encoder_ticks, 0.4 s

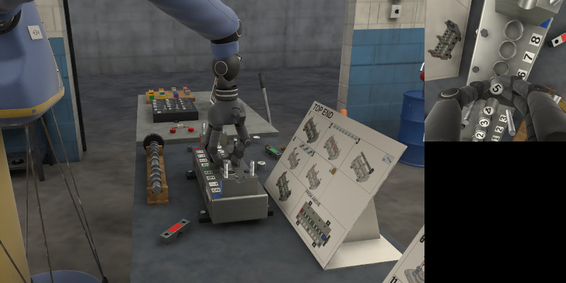R joints 107 49 -123 110 -67 3 -48, 713 -333 120, 1 0 -100, -96 -28 -1, 18, tips 0 -21 176, 15 16 176, -15 24 179. Torso joints 745. Base. Camera 561 -1335 513, 10 94 -31, 99 -11 -2
3265,2600,644,3294,1290,2083,1503,18,0,-21,176,15,16,176,-15,24,179,745,0,0,2048

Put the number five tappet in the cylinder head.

3260,2600,643,3292,1294,2079,1501,3,0,-12,173,15,15,175,-15,12,176,744,0,0,2048
